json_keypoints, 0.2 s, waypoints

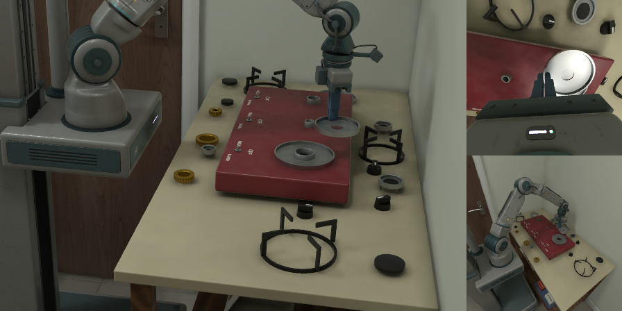R 616 28 961, 0 0 -100, 24 -97 1, 3. Base. Camera 597 -1652 1627, -11 90 -42, 99 14 3
{"arm": {"points": [615.6, 28.5, 1080.8, 613.4, 38.9, 960.8, 619.0, 16.8, 960.9]}, "base": [0.0, 0.0, 0.000]}

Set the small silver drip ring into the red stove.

{"arm": {"points": [570.8, 124.1, 1079.1, 568.2, 133.1, 959.0, 572.9, 113.7, 959.1]}, "base": [0.1, 0.0, 0.000]}
